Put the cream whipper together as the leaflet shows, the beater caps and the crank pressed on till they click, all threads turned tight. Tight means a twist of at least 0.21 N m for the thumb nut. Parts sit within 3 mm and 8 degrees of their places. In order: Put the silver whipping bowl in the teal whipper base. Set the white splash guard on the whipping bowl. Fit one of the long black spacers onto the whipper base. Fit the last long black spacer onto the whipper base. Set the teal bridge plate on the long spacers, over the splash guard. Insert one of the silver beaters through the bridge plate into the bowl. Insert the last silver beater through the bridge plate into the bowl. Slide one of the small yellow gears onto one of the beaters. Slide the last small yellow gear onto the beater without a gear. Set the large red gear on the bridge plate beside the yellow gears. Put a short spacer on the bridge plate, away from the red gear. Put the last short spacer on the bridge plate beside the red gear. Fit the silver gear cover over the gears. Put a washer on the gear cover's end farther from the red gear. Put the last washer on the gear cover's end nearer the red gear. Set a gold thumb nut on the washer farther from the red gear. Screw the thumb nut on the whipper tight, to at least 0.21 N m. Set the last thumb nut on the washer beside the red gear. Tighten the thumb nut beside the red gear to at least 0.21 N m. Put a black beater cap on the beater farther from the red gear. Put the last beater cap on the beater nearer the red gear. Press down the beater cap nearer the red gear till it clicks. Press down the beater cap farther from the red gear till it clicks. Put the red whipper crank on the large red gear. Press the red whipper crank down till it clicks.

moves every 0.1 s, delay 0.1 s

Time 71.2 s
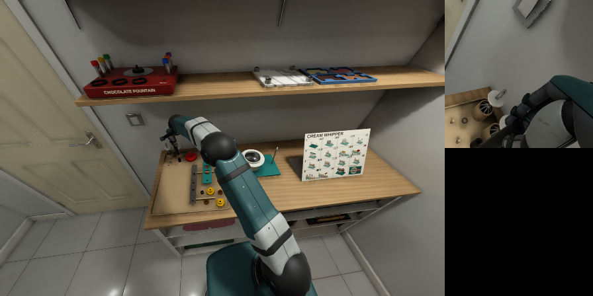C544 R429651410499600501443499582009t514534624i525558626m505558624e497574318 E493544

R555492501500507500500m500489495
R555492502500508500500
R555492502499508499500
R555492502499508499500
R555492501500508499500
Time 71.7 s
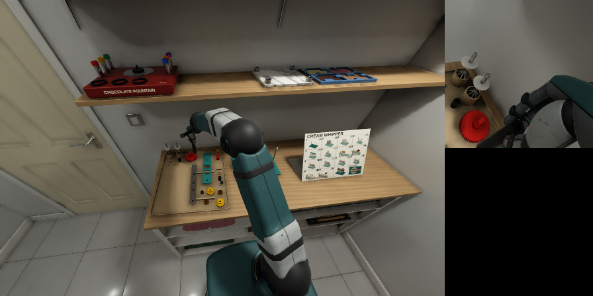C544 R458647410499600500456499590008t513535624i526557626m506558625e511560313 E493544

R555492501500509500500
R555492501500509500500
R556492502499509499500t506522491i494485494m500490495
R556492502499509499500t507524491
R555492501500510500500t507525490i495484493m499489495
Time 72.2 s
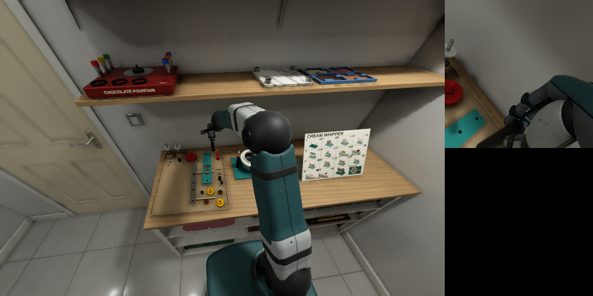C544 R487643410500600500471500596008t513534624i526557626m506558625e522552307 E493544

R556492501500510500500
R556492501500510499500
R556492502500510499500
R556492501500510499500
R556492501500510499500
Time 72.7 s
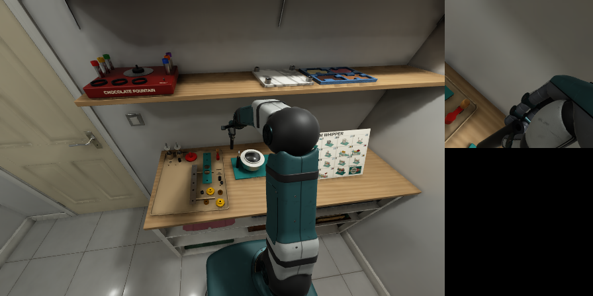C544 R515639411499600500489499599008t515534624i525558626m505557625e532548303 E493544

R556492501500510500500
R556492501499510500500
R556492501499510500500
R557492500500510499500
R557493500500510499500
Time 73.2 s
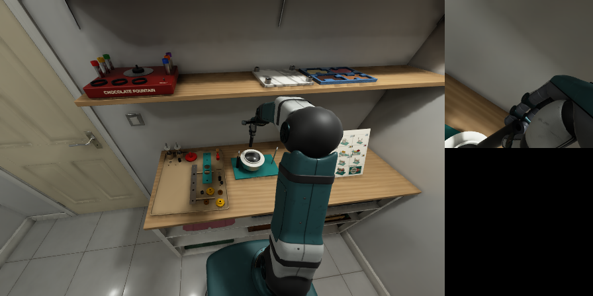C544 R544635411500600500508500600008t515534624i525558626m505557625e540547301 E493544

R555492500500510500500
R553493500500509500500
R550493500500508499500
R544495500500507499500
R537499500500506500500
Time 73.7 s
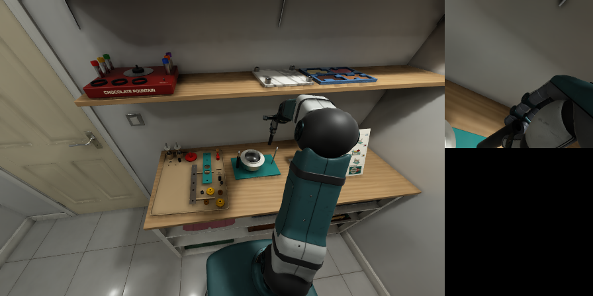C544 R571631411500600500525500597008t515534624i525558626m505557625e547548302 E493544

R526507500501505500500
R515513499i495483492m500491495
R507510499
hold
R501500500500500500500
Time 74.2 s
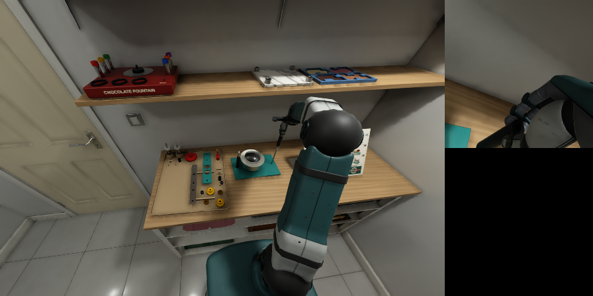C544 R583634411500600500532500595009t515534624i525558626m505557624e551550304 E493544

hold
R500500499
R499501498501500499500
R499502497502499499500
R499503498
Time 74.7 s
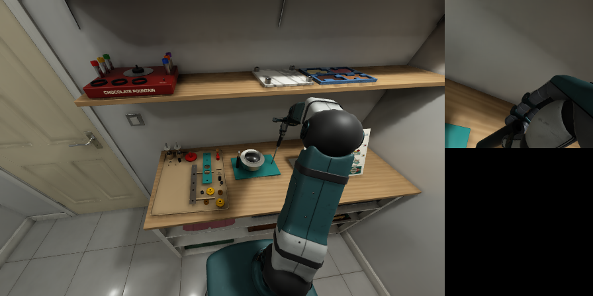C544 R583634411501600501531499595009t515534624i525558626m505557624e551550304 E493544

R500504500
R500505500
R500505500
R500505500
R500505500
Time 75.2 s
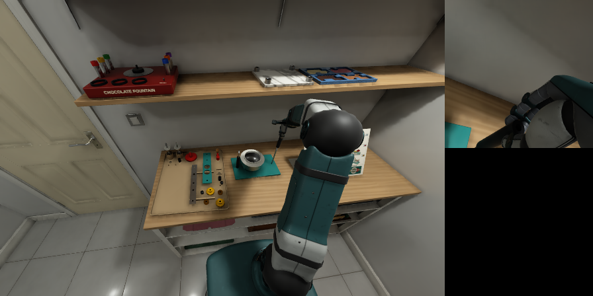C544 R583637411501600502531498595009t515534624i525558626m505557624e551550304 E493544

R500505500
R500505500t504526490m500491496
R500505500
R500505500
R500505500
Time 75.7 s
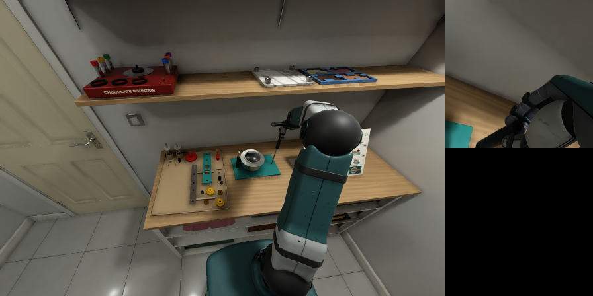C544 R583640411501600502531498595009t514534624i525558626m506557625e552551305 E493544

R500505500t504519493i496486495m500494497
R500505500t504518494
R500505500
R500505499
R500506499500500500500t504520493i497485494
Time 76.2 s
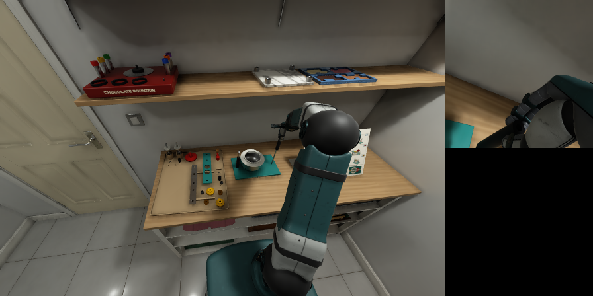C544 R583642411501600502531498595009t514533624i524558626m506557625e552551306 E493544

R500506500t504523492i497484494m500493497
R500500501t504525490i497482493m500491496
hold
hold
hold
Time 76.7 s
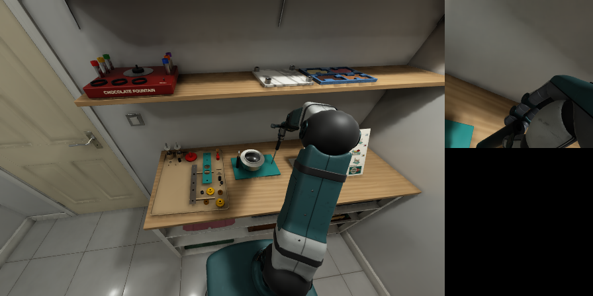C544 R583642411501600502531498595008t513534624i526557626m506557625e552551306 E493544

hold
hold
Rt505519493i495486494m500493497
R500501500t506522492i495484493m500492496
R499501500500499500500t505518494i495486494m500494497
R498502500t506520493m500493497
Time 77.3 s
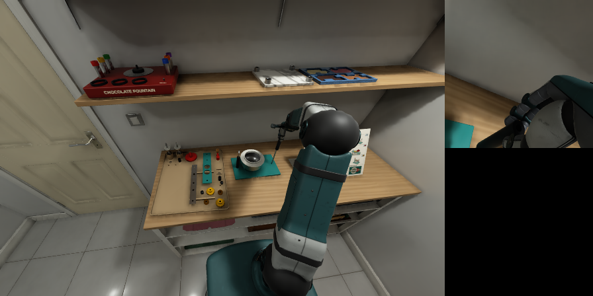C544 R583642411501600502531498595009t513533624i525557626m506557625e552551306 E493544

R498502499t506523492i496484494
R499501498500500500500t506525490i497483493m500491496
R501500498
R502500498
R503501499i495482492
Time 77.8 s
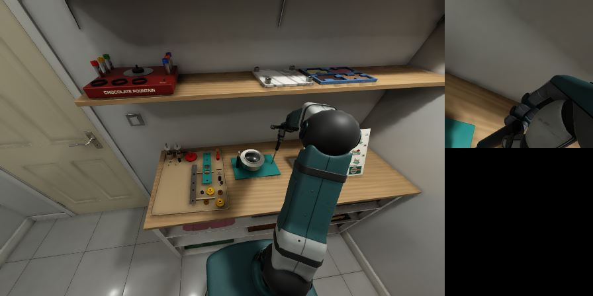C544 R583643410502600502531497595009t514534624i525558626m506558625e552551305 E493544

R503501500500501500500
R502502501
R502502501
R501502502
R500502502
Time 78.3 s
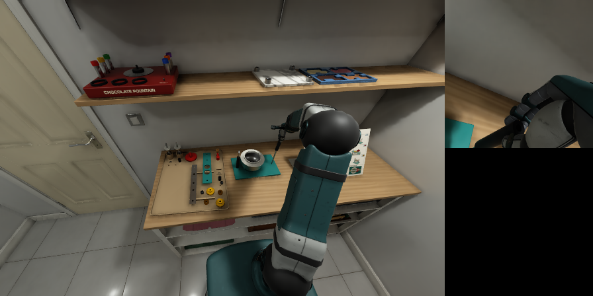C544 R584643411501600503531497595009t514534624i525557626m506557625e552552306 E493544

R499501502
R499501502500499500500
R499501501
R498502499
R499502498
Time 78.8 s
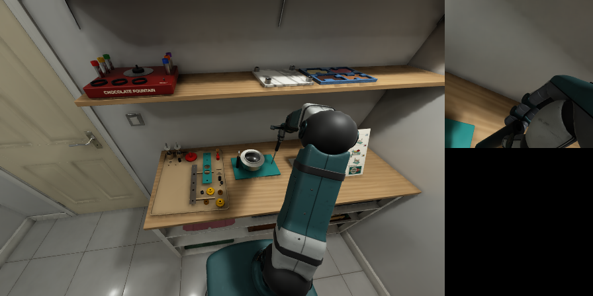C544 R583644411501600502531497595009t514534624i525557626m506557625e552552307 E493544

R500501498
R501501499
R501501499500500500500t505522492i496484493m500493496
Rt505518494i496485494m500494497
hold
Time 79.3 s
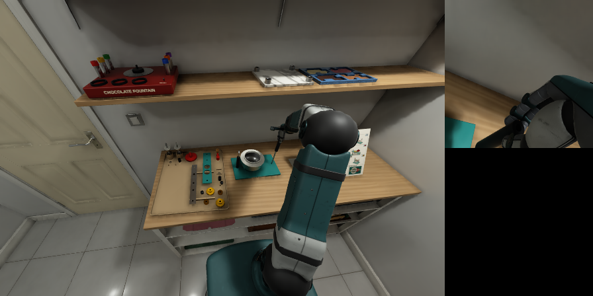C544 R583645411502600502531497595009t514534624i525557626m506558625e552552307 E493544

hold
R500508500
R500517500
R500525501
R500529500
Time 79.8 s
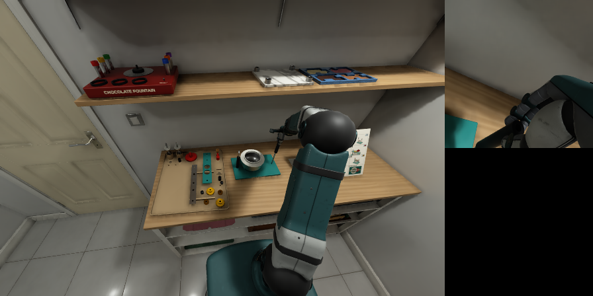C544 R583650411502600502531497595010t515533625i525558626m506557625e553553308 E493544

R500530500
R500530500
R500529500
R500529500
R500527500
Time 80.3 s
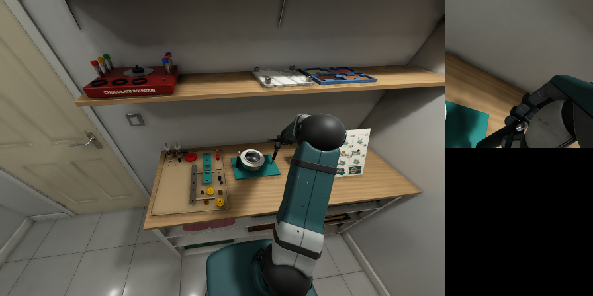C544 R583666411502600502531497595010t515533625i525558626m506557625e555559315 E493544

R500524500
R500518500
R500513500
R500507500
hold
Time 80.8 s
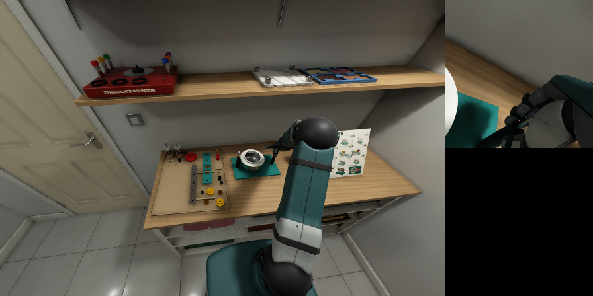C544 R583676411502600502531497595010t515533625i525558626m506557625e556564320 E493544

hold
hold
Rt502510497i498493497m500497499
Rt500499500i500499500m500499500
Rt500498500i500502500m500502500
Rt500496500i500504500m500504500
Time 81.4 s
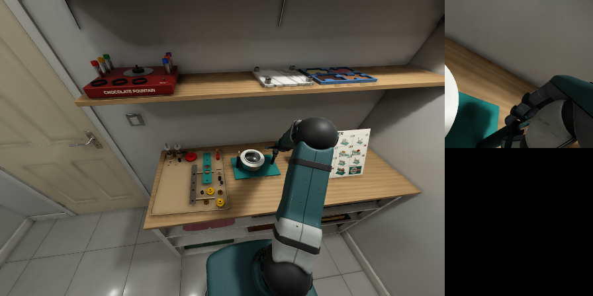C544 R583676411502600502531497595012t515531625i525559626m506558625e557564320 E493544

Rt500491500i500512500m500512500
Rt500490500i499514499m500514500
Rt500495499i499508499m500509500
Rm500503500
Rt500501500i500499500
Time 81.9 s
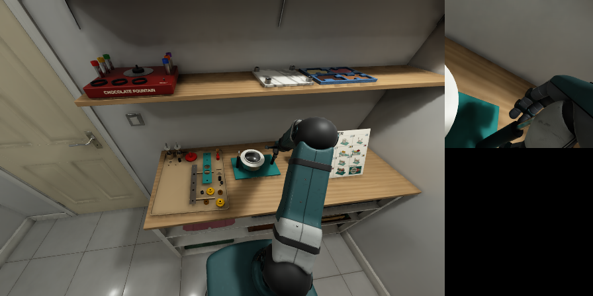C544 R583676411502600502531497595034t515523624i524571625m507571625e557564320 E493544

Ri500499500
R500493500
R500479500
R500466500
R500457499
R500456500
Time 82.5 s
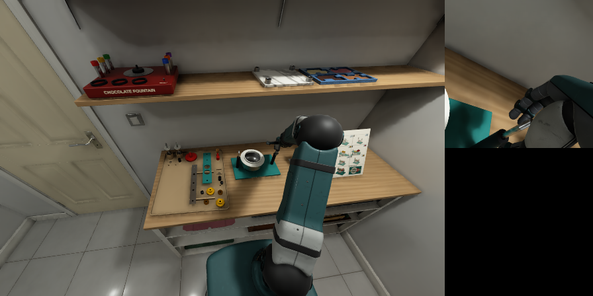C544 R583666411502600503531497595033t515523625i524571625m507571625e555560316 E493544

R500460500
R500472500
R500487500
hold
hold
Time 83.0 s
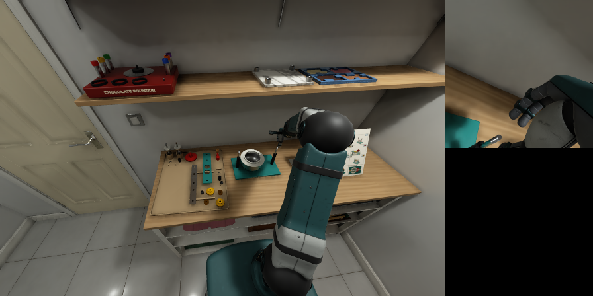C544 R583651411502600502531497595033t515523625i524571625m507571625e553554309 E493544

hold
Rt500499500i499501501m500499500
Rt500492501i498510502m499491496
Rt500480502i496523502m498479479
Rt500470500i494528499m499474459
Rt500473497i494524496m501482460
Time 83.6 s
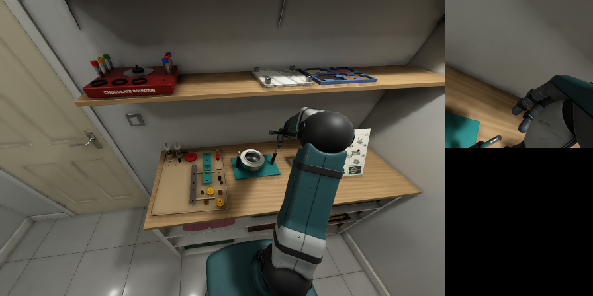C544 R583651411502600502531497595047t515510627i521588628m504554611e553554309 E493544

Ri495513496m501494475
Rm501500488
hold
Rt501499500
R504499492500502501500t501511501i500489501m500500499
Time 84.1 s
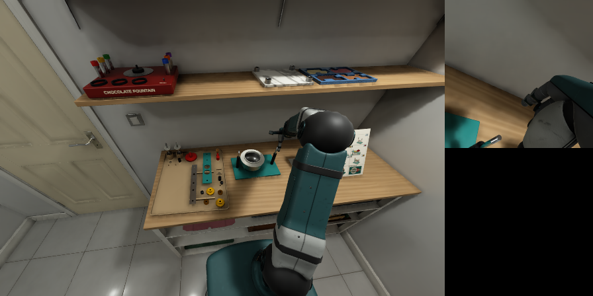C544 R583651411502600502531497595072t515488623i515606624m506543575e553554309 E493544

R513497478500504501500i500489502
R521495464500506500500t500513501i500487500
R526494456500507500500t500509501i500487491
R528493453500508500500i500488487
R529493453500509500500i501489484
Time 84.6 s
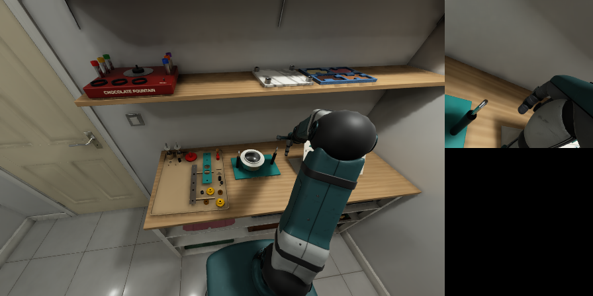C544 R592649395501600503540497592046t515503627i515585621m506543575e554549301 E493544

R528494455499509500500t500499497i501492490
R525495459499508500500t500503494i501497495
R522496464499507500500t500508487i500498499
R519497470499507500500t500512483
R514498479499505500500t500510488
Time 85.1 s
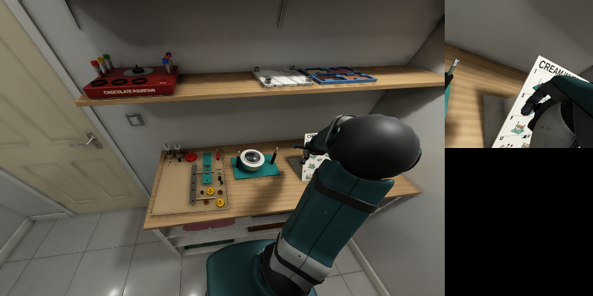C544 R604646374502600503553497585034t516511617i516576608m506543575e553543287 E493544

R508499490t499501503i500496499m500500499
R503500497t500497502i500500499
Rt500501498i500498499
Rt501509493i501494498m500500498
Rt501515493i502488496m500500497 B500500501
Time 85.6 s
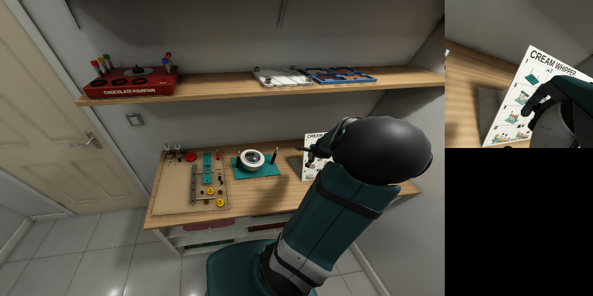C544 R607646370502600502556497583027t516516610i517573607m506543574e553542284 E493544

Rt500500498i499503501m500500501 B500500506
Rt500496500 B500500513
B500500521
B500500528
R499500500i500501500 B500500534
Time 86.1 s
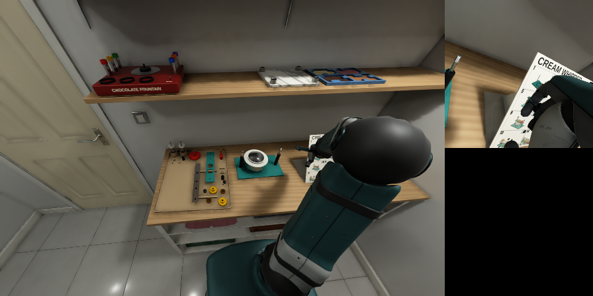C544 R607646370502600502556497583025t516519607i516575607m506543574e553542284 E493544

B500500540
R499500500500500500500 B500500546
B500500553
B500500558
B500500563
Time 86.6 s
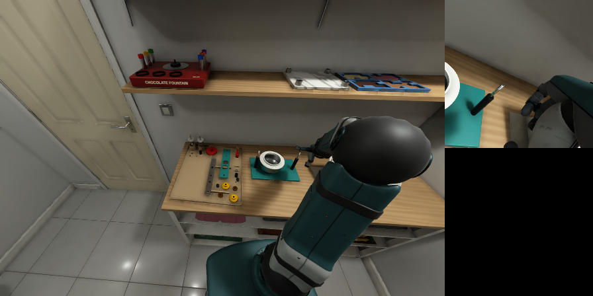C544 R606646370502600502556498583026t516519607i516575607m506543574e554542284 E493544

B500500567
B500500572
B500500575
R499500501 B500500578
B500500581
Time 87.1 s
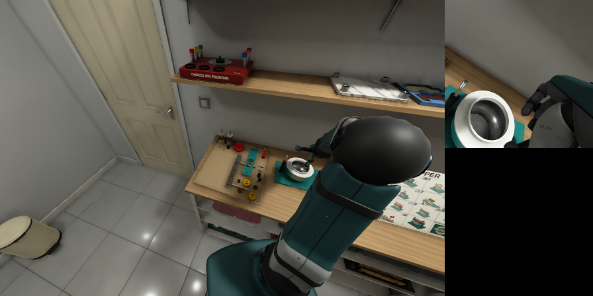C544 R606646370502600502556498583026t516519607i516575607m506543574e554542284 E493544

B500500583
B500500584
B500500586
B500500586
B500500587
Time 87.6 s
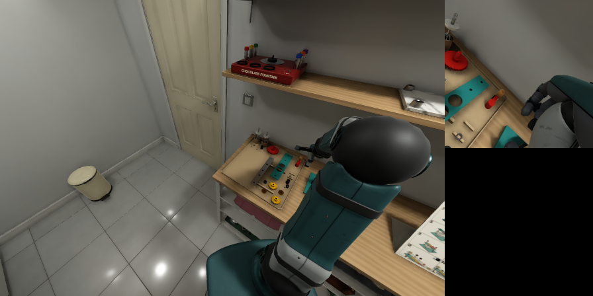C544 R606646370502600502556498583026t516519607i516575607m506543574e554542284 E493544

B500500585
B500500583
B500500581
B500500579
B500500576
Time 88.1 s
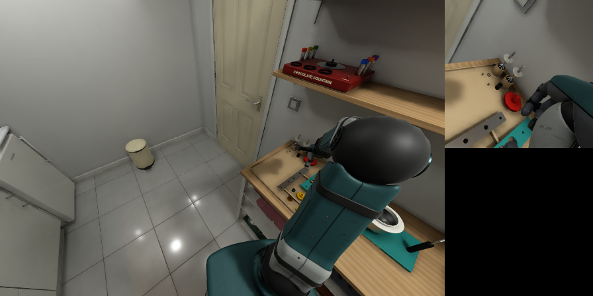C544 R606646370502600502556498583026t516519607i516575607m506543574e554542284 E493544

B500500573
B500500569
R500500500 B500500563
B500500558
B500500553
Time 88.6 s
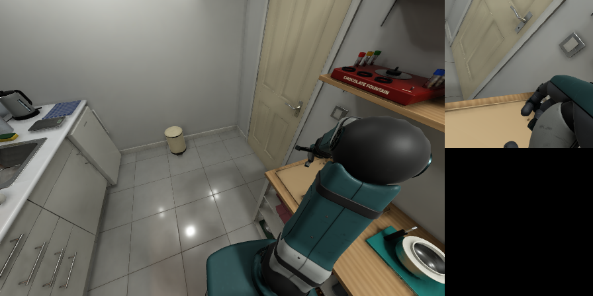C544 R606646370502600502556498583026t516519607i516575607m506543574e554542284 E493544

R500500500 B500500548
B500500542
B500500535
R500500500 B500500528
B500500522
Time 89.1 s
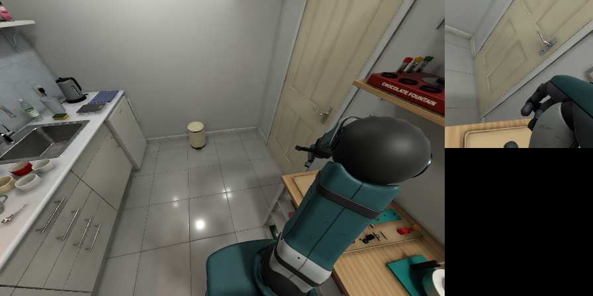C544 R606646370502600502556497583026t516519607i516575607m506543574e553542284 E493544

R501500500 B500500515
R501499499 B500500508
B497500502
R500500500 B487500500
B473500499
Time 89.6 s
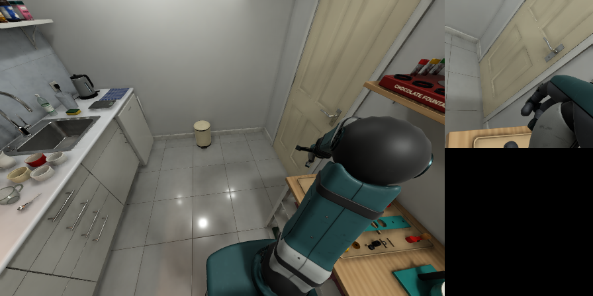C544 R607646370502600502556498583026t516519607i516575607m506543574e553542284 E493544

B459500500
B449500500
B442500500
B439500499
B440500500
